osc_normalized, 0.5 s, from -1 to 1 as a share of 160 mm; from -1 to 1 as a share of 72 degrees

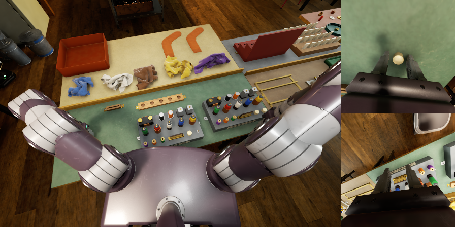R 269 -449 232, 1 -1 -100, -1 100 -1, 41. L 301 519 17, 0 0 -100, -27 96 0, 47. Base. Head 0 62. Camera 6 1 866, 47 0 -88, 0 -100 0

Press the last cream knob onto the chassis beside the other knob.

[0.000, 0.000, 0.000, 0.000, 0.000, 0.000, 0.13, -0.002, -0.001, 0.000, 0.003, 0.001, 0.001, 1.00, 0.000, 0.000, 0.000, 0.000, 0.000]
